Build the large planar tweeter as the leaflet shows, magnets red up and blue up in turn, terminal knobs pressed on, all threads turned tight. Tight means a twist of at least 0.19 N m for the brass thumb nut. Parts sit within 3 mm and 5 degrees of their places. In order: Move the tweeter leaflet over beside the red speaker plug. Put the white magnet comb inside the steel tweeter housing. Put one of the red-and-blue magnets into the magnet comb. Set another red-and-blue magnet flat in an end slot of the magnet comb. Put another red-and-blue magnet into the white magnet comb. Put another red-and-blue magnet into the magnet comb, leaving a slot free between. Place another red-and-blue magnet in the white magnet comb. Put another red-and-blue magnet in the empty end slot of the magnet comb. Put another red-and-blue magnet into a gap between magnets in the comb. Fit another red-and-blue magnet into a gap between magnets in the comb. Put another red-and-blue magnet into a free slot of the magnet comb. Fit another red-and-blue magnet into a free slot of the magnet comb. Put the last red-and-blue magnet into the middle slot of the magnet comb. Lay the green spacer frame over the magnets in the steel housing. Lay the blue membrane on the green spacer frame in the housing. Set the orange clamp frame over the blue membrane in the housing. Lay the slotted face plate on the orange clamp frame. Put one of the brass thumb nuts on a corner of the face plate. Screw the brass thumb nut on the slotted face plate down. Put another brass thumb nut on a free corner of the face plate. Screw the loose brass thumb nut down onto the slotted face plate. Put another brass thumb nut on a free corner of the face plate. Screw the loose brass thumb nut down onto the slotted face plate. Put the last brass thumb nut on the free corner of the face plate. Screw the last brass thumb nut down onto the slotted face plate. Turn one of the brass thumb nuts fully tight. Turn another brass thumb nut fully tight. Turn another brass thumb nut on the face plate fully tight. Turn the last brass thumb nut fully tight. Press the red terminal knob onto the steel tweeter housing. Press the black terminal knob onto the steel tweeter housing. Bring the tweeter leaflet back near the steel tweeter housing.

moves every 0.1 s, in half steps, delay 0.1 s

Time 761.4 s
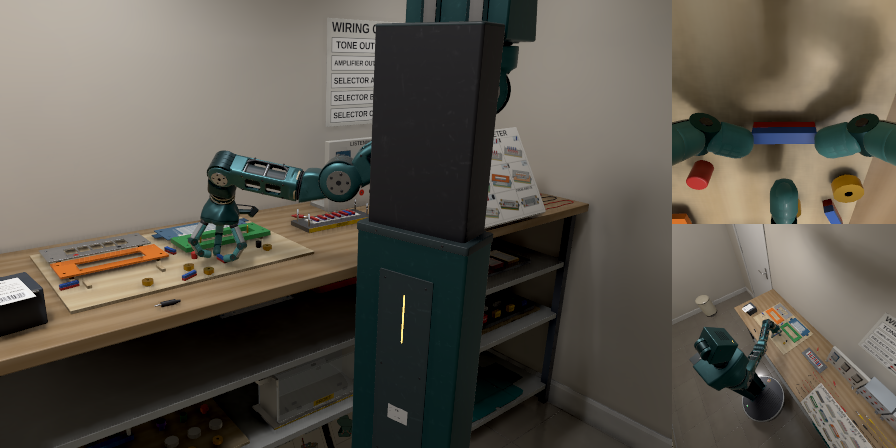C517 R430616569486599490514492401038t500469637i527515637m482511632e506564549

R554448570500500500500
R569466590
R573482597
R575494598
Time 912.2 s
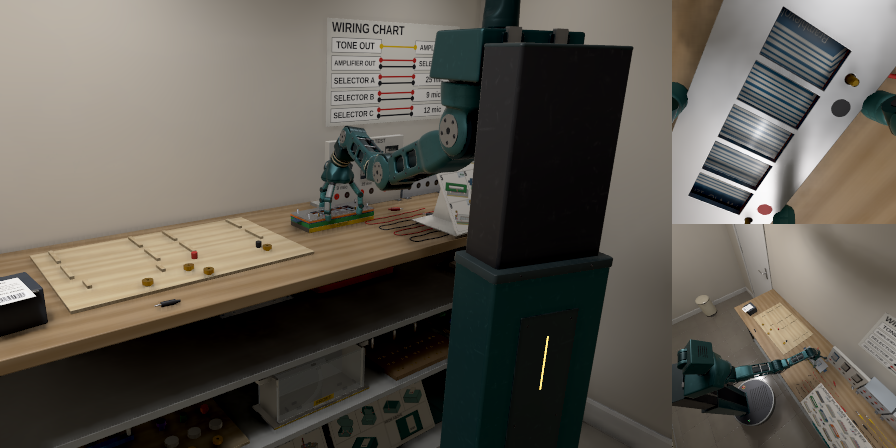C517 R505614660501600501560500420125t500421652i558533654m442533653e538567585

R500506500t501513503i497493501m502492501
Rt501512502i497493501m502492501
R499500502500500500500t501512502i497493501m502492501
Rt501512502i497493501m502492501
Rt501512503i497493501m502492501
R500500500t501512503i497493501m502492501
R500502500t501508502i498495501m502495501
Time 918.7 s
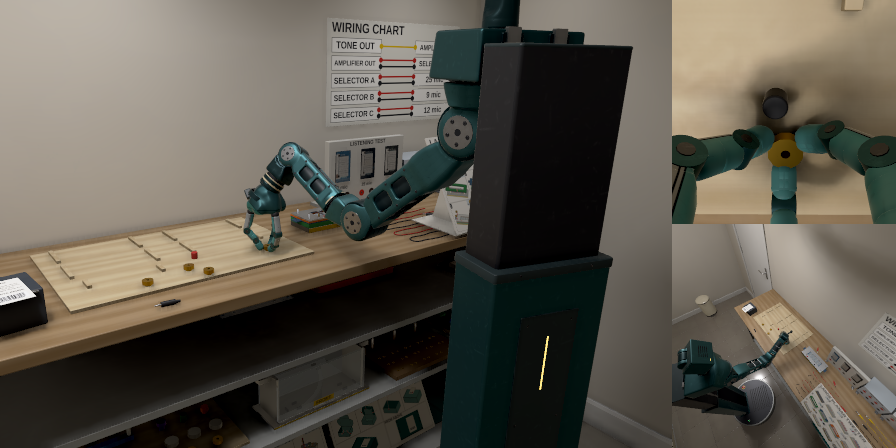C517 R459619594500600499599500514019t500483651i516509651m484509651e520589556

R497444497502496501500
R483430475502478501500
R465432450500460500500
R449450427499444497500
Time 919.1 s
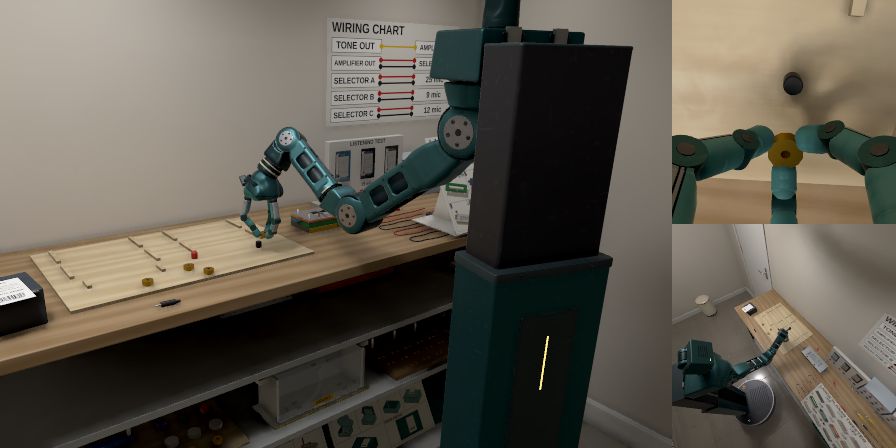C517 R455606589499600500596501530019t500483651i516509651m484509651e514583557

R439474414499432497500
R435490408500428500500
R435496408499428502500
R436498411497428501500
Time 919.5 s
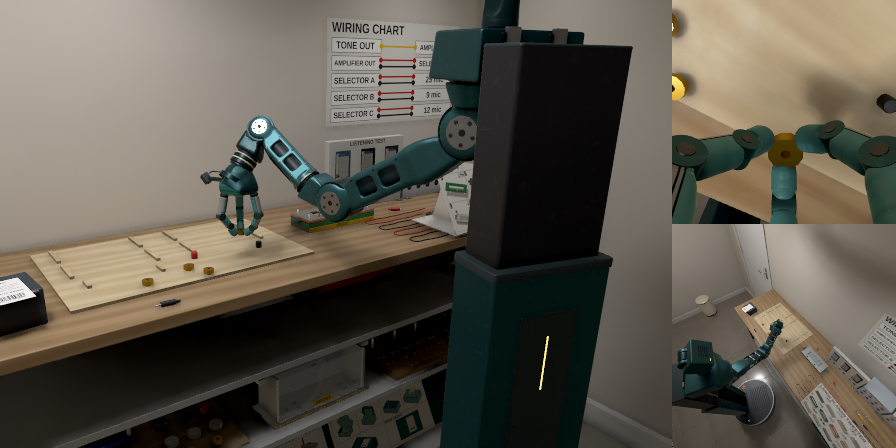C517 R441602570500600501568500574019t500483651i516509651m484509651e503575551

R440498417498432499500
R454500432500446500500
R466500452499462502500
R482498477499480502500
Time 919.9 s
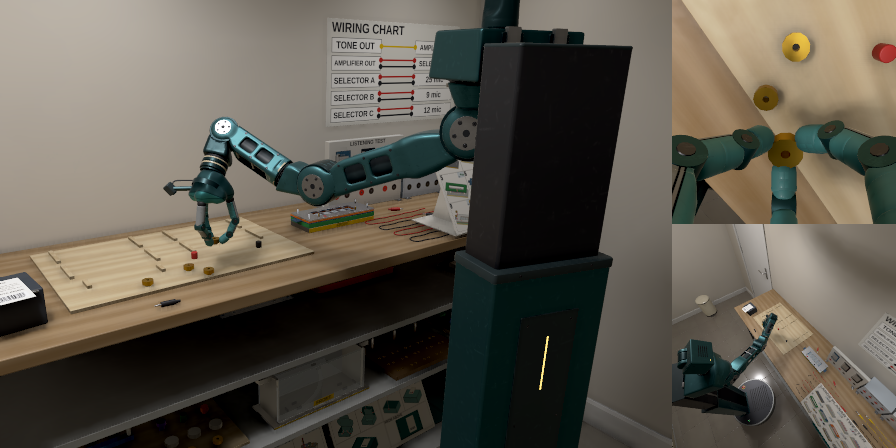C517 R431603555500600500532500595019t500483651i516509651m484509651e494564545

R496498494
hold
hold
B501500499
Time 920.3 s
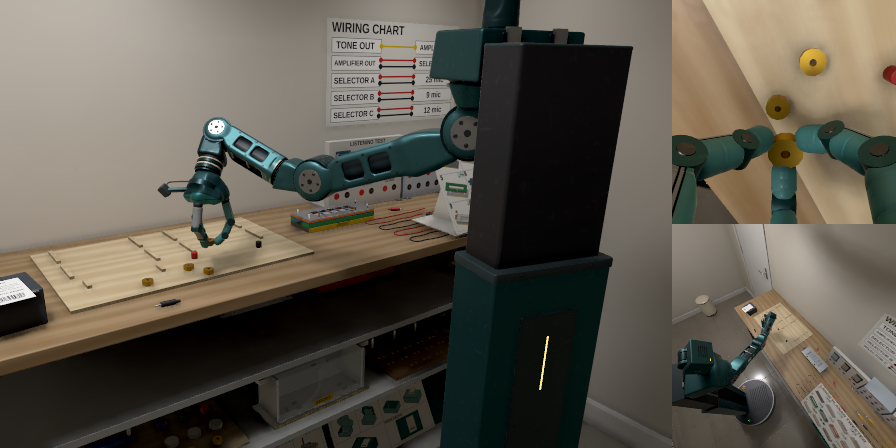C517 R430602554500600500529500596019t500483651i516509651m484509651e493563545

B506500491
B516500477
R501502507 B527499461
B536498447
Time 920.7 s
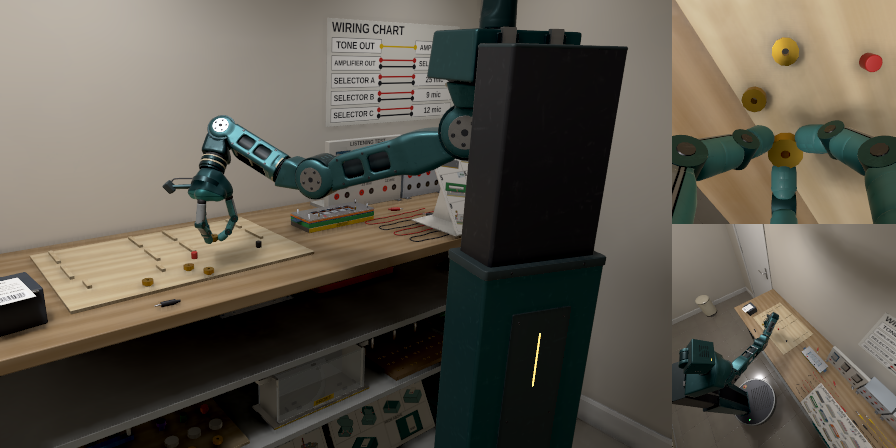C517 R432602568500600501535499594019t500483651i516509651m484509651e495563556

R500502511 B543498437
R502500507 B547497433
B548497431
B546497435
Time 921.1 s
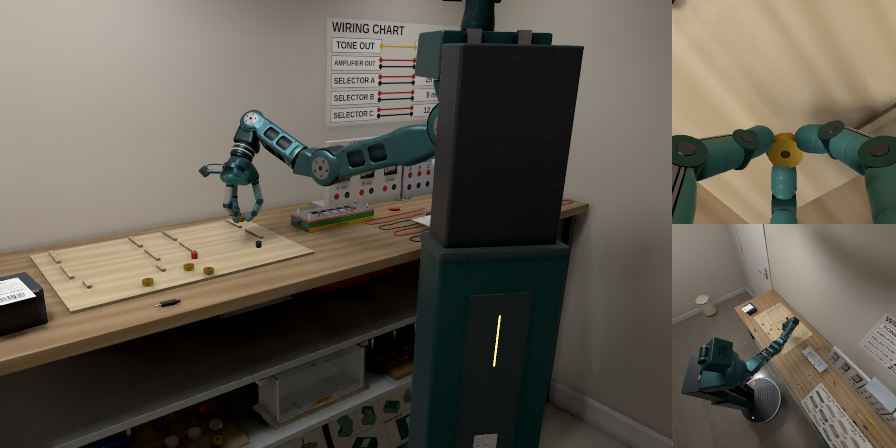C517 R445603615500600500554500584019t500483651i516509651m484509651e504563590

B541498443
B532498454
R498498494 B522499468
Ri488495494m512494494 B511499485
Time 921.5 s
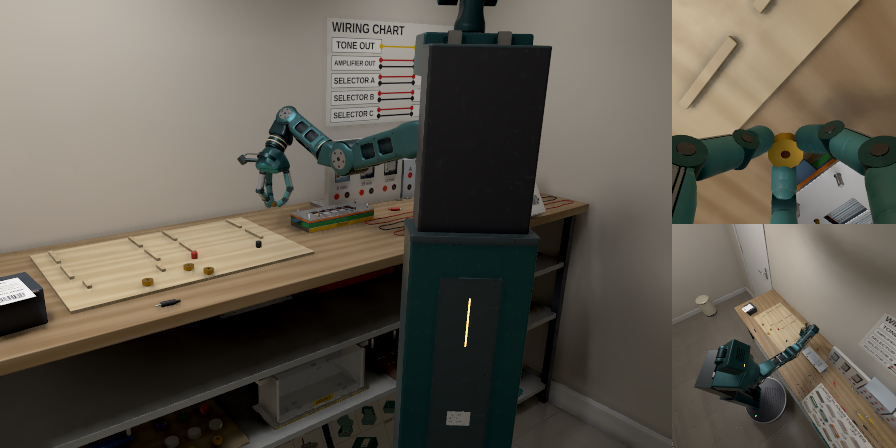C517 R460603647500600499565501576019t500483651i516509651m484509651e514563613

R496496490 B503500490
Ri488495494m512494494 B499500479
R500498498i488495494m512494494 B499500464
Ri488495494m512494494 B500500459
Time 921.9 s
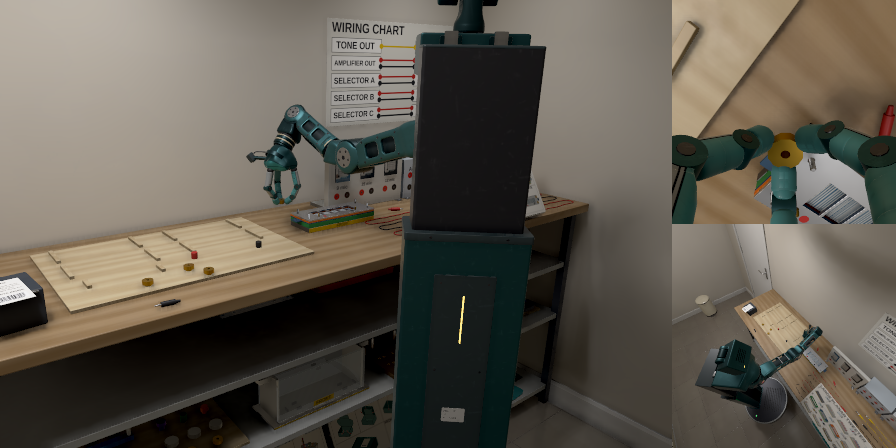C517 R467602653500600500570500572019t500483651i515509651m484509651e519563616

Ri488495494m512494494 B500500468
Ri488495494m512494494
Ri488495494m512494494
Ri488495494m512494494
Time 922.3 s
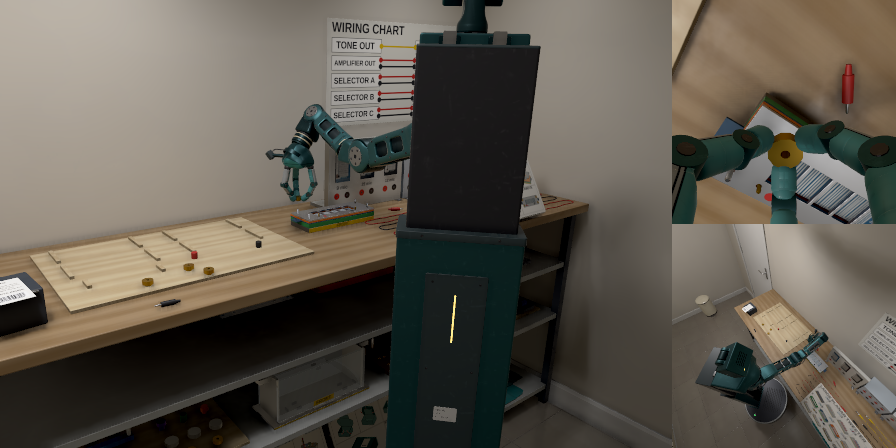C517 R475602659500600500574500567019t500483651i515509651m484509651e524563619

R498500498i488495494m512494494
Ri488495494m512494494
Ri488495494m512494494
Ri488495494m512494494
